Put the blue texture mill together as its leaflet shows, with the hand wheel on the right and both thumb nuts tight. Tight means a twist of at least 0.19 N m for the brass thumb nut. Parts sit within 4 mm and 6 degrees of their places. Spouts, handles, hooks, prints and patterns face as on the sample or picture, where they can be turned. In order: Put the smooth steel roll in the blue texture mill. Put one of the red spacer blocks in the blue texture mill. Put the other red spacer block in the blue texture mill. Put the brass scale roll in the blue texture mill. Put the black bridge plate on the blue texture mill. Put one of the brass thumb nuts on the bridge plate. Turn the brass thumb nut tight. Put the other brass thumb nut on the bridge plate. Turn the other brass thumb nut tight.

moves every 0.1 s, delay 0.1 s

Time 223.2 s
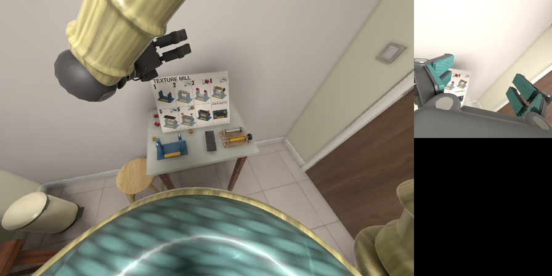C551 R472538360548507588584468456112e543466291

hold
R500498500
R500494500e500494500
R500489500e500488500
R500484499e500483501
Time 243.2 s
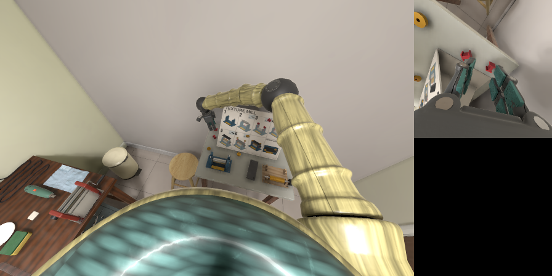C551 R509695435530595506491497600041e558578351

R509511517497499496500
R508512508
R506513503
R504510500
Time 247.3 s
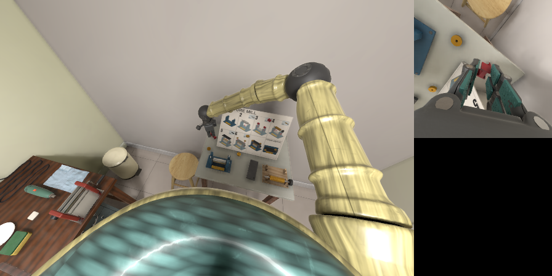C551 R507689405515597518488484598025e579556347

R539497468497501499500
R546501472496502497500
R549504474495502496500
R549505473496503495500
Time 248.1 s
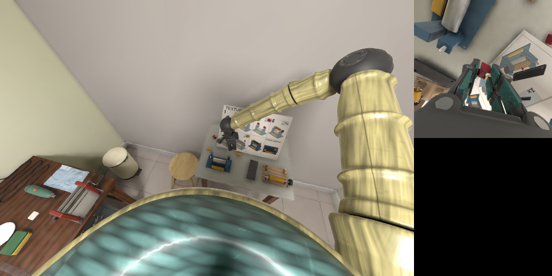C551 R543693377526596508492494600025e601548339

R521518453496504494500
R515520453497504494500
R510521459498503495500
R505519468498503497500
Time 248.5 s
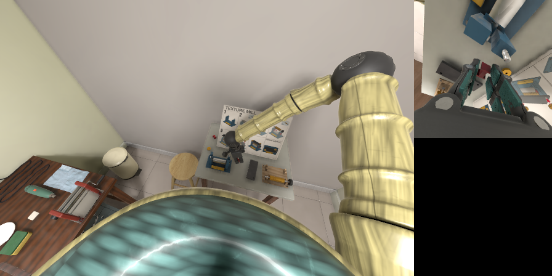C551 R550702358533594502497498600025e601551340

R502517481
R501514493
R500511499
R500510500
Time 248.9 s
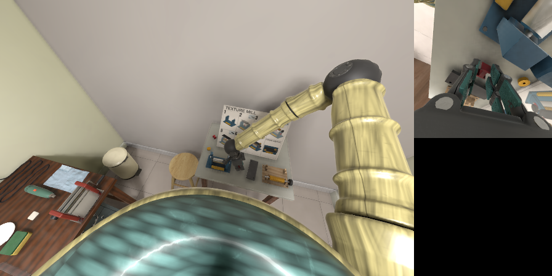C551 R551708353534594500499500600025e600556341

R500506500
hold
hold
R500500500500500500511
hold
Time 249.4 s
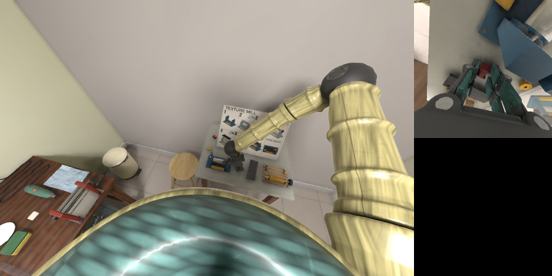C551 R551710353534594501499500600025e600557341

hold
hold
hold
hold
R497493500
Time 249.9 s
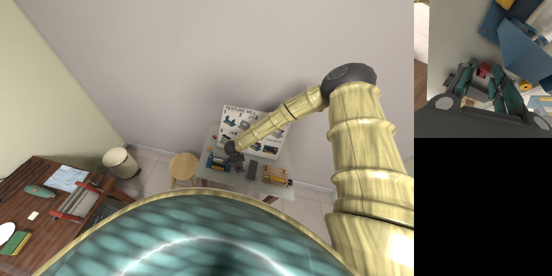C551 R551710353534594501499500600036e600557341

R495487500
R494485500501501500500
R495487500502502500503
R496490500504504501500
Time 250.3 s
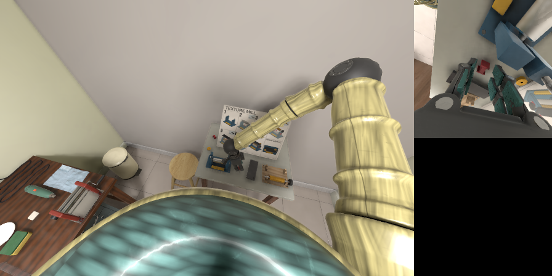C551 R549704353534594502501498600039e600553341

R498494500507508502500e509498496
R499496500511510502500
R499497499513511503500
R498497499513512503500
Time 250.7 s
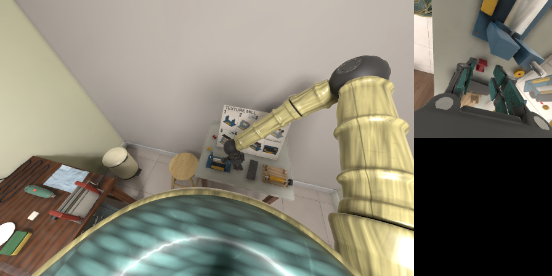C551 R548702353532594511515484598039e603552339

R499497500513512504500
R500497500514511504500
R500497499514511505500
R499497498513512505500
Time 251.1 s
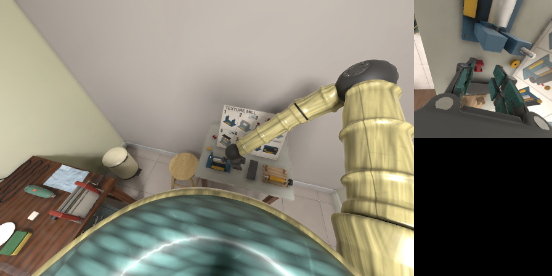C551 R548700353529593525533466588039e609555337

R499497498512512506500
R499497499512511506500
R500497498512511507500
R500497498512512507500
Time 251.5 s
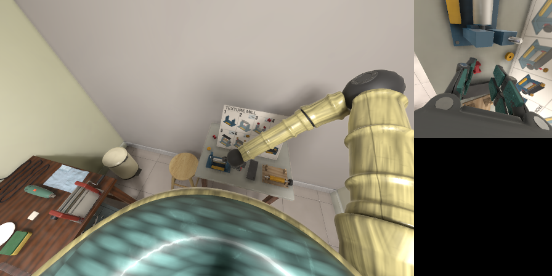C551 R548699352525590536551456573039e617561333

R500497498511512508500
R500498498510513508500
R500498497509513509500
R500497497508513509500
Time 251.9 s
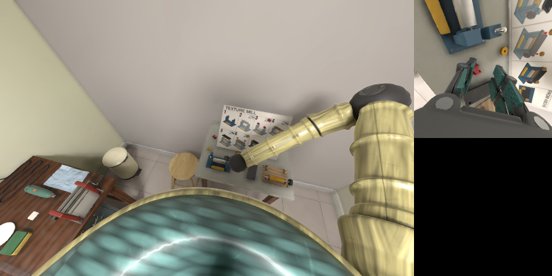C551 R548698351522586545570454554039e626568329

R501497497508513509500
R500498496507513510500
R500498496505514511500
R501498496503514511500
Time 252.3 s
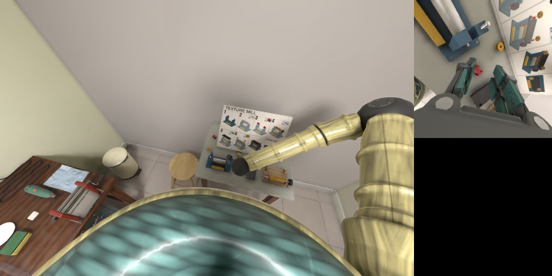C551 R548697350519585549586461534039e634576323

R501499496502514510500
R501499496502515510500
R500499496501515510500
R501499496500515510500
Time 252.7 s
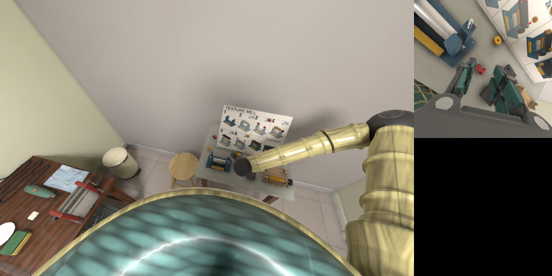C551 R549696348516587547596475512039e641582317

R501500495499515510500
R501499496499515510500
R501500496499515510500
R501502496500514509500
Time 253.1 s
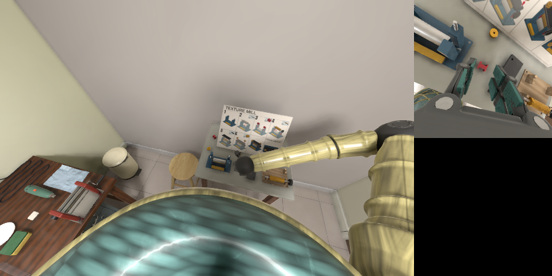C551 R549696346513590542599490490039e647587311

R502502498500513508500
R502504499500510506500
R501506501501506504500
R501510504
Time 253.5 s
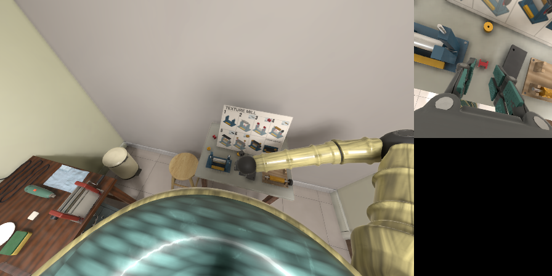C551 R550698346511591541597499475039e650591306

R501513505
R501509504500500500500
R500503502
hold
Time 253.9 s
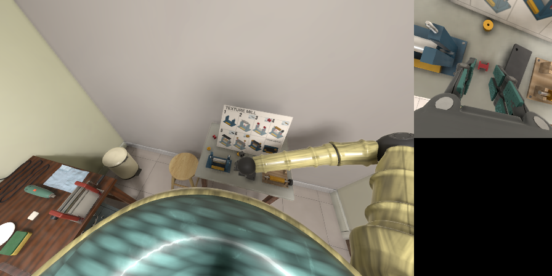C551 R551701348511591541597500475039e650593306

hold
hold
R500504501500499500500
R501508503500498500500
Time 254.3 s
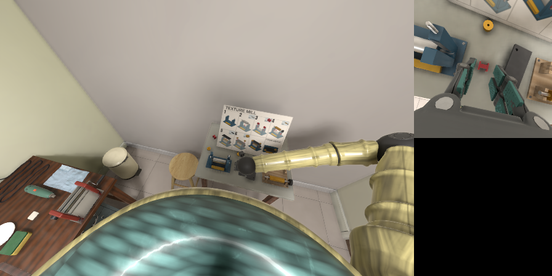C551 R551702348511591541597500475039e650593307

R502513505500497500500
R502515507501497500500
R501513506
R501510504
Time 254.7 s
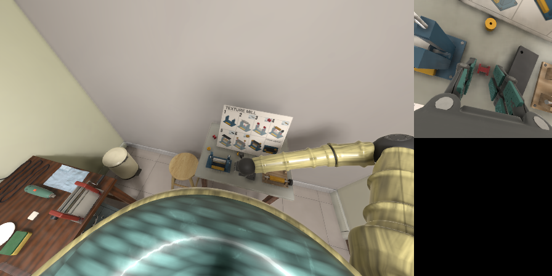C551 R551708350509590542598500479039e649596307

R501505503
R500501501
hold
R500500500500500500480
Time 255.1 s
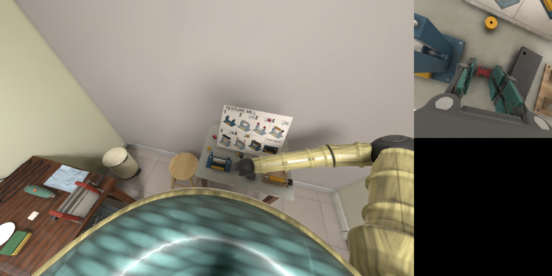C551 R552709351509590542598500479039e649596307

R500500500
hold
hold
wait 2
R499493500
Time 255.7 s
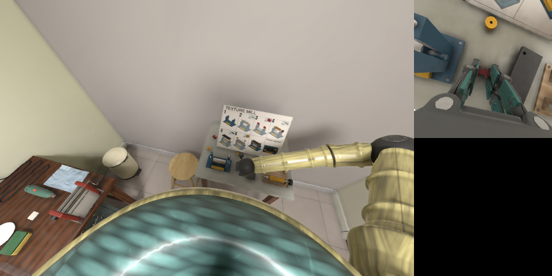C551 R552709351509590542598500479024e649596307

R499484500e505492497
R497470500e504485498
R493459501500501500500
R484453505500502500500
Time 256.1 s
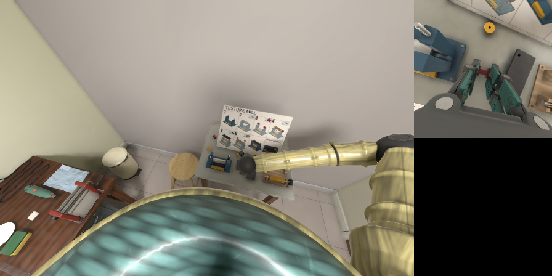C551 R551700351509590542598500478024e650590306

R475454508499502500500
R467460510499502500500
R463470511500502499500
R468486509
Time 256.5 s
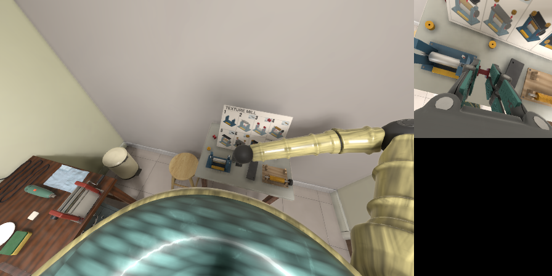C551 R540681354510591541597501475024e642581316

R478500506500501500500
R489509503
R497512501
R500512500
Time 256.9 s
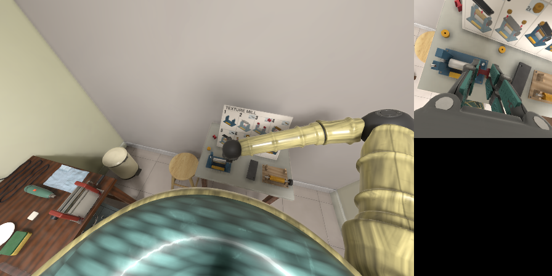C551 R532682357511591541597500474024e636583321

R499510500
R499506500
hold
hold
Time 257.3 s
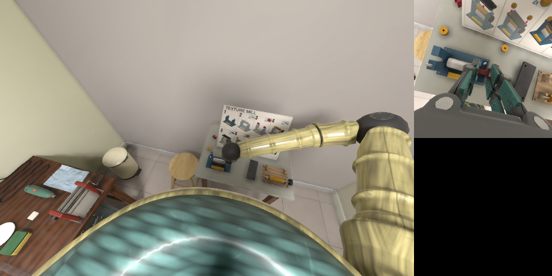C551 R531685357511591541597500474024e636585321

hold
hold
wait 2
R500500500
R501501500501500501500
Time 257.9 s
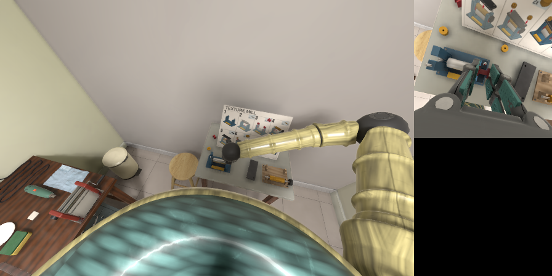C551 R532685357511591541597500474024e636585321

R501503501
R500505500
R500505500
R500505500
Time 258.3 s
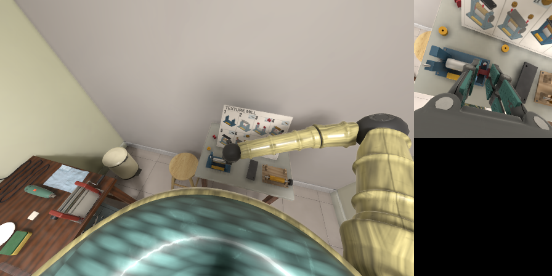C551 R532687357510590542597501474024e636587321

R500505500
R499506499
R499506499
R500505500
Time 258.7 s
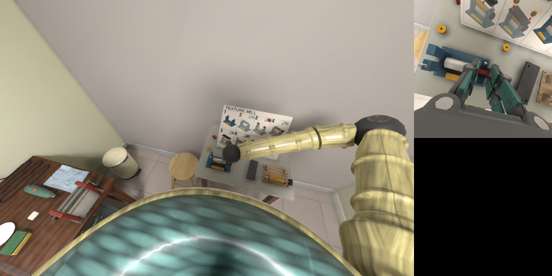C551 R532690357510590542597501474024e636588321

R500505500
R500505500
R500505500
R500505500
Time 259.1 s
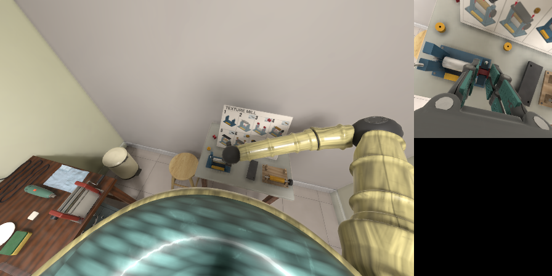C551 R532692357510590542597502474024e635590321

R500505500
R500506500
R500506500
R500505499
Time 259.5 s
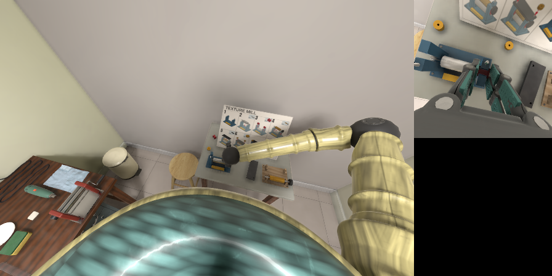C551 R532694357510590542597501474024e635591321

R500505499
R500506499
R500506500
R500505500
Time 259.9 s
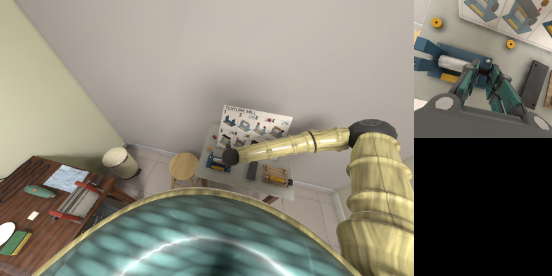C551 R532697357510590542597501474024e635593321

R500505500
R500505500
R500504500
hold
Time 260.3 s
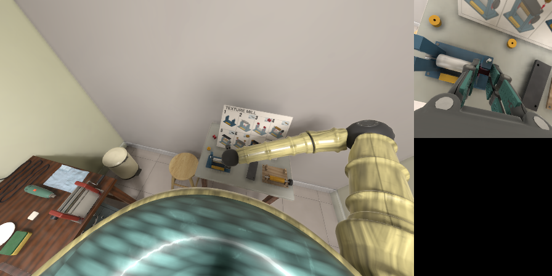C551 R532698357510590542597501474024e634594322

hold
R500500500500500500500
hold
hold
hold
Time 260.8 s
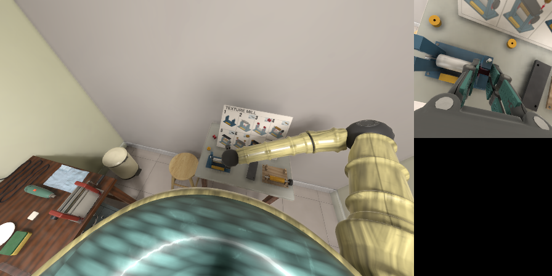C551 R532698357510590542597501474024e634594321

R500500500500500500510
hold
hold
hold
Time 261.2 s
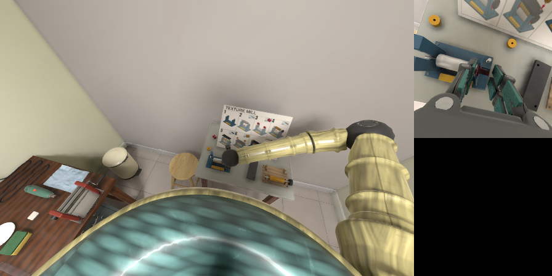C551 R532698357510590542597501474034e634594321

hold
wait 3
R499494497
R498487494
R497481494499499499500
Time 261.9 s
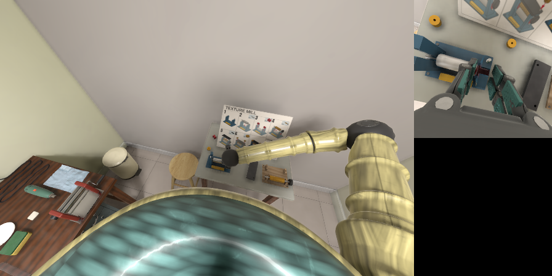C551 R532696356510590542597501474034e635592321

R495478497498497498500
R489475508495493497500
R483474520492490495500
R478480531490488494500
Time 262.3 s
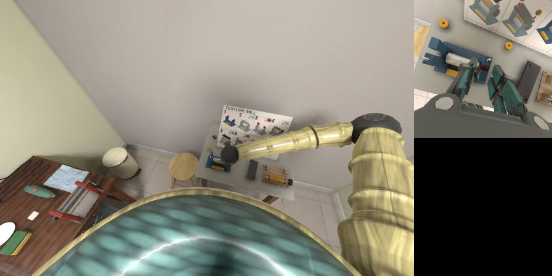C551 R528687358510592539598497482034e630582326

R475489538490486494507
R476497541490485495500
R478501543490485495500e468495519
R479505543490486495500
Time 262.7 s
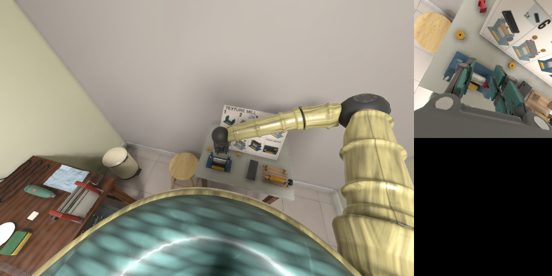C551 R519683374512596526599487504041e616575335

R480508542490486496500
R481509541489485496500
R482508540489485496500
R482508539489486497500
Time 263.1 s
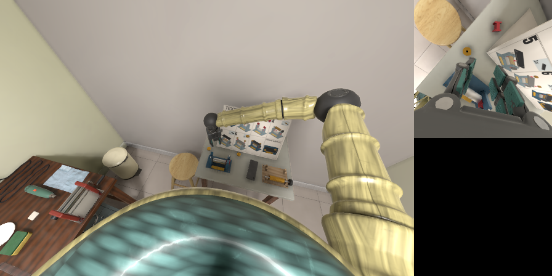C551 R510687392514598512594483528041e600578343

R484508537489487497500
R487508536489487497500
R490509535489486497500
R497510532488487498500
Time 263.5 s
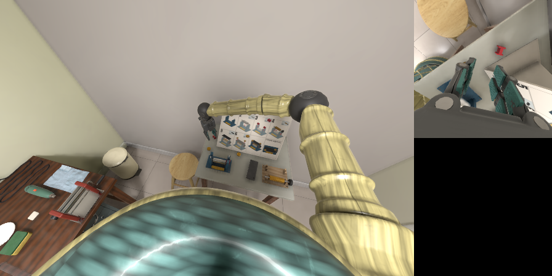C551 R504690408518598498586486549041e582585348

R503511529487488498500
R510511525487488498500
R513512520489489498500
R513512513492492499500
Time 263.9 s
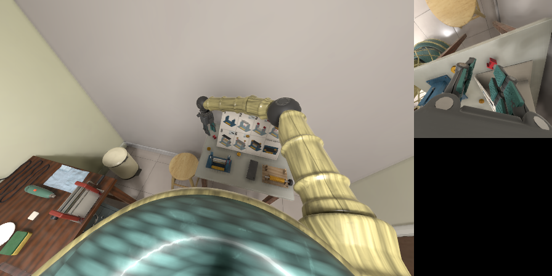C551 R506695420522596481575496566041e567594349

R510511507495495499500
R508513501498498499500
R505513498
R502509497
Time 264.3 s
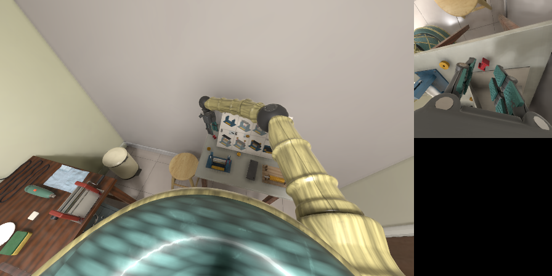C551 R510701423524594476571500570041e564599349

R501504498
hold
hold
hold
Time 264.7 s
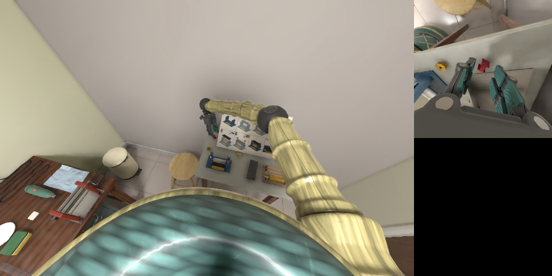C551 R510702422524594476571500570041e564600349

R501504499
R502509498
R504514497499500500500
R504515496
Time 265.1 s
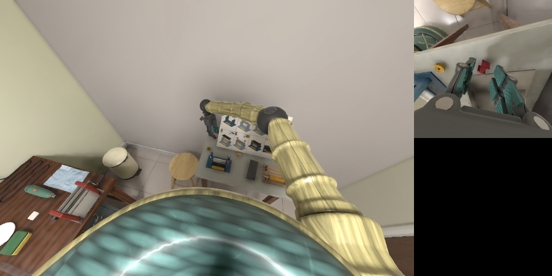C551 R511706421524594475571500570041e564602348

R503513496
R503510497
hold
hold
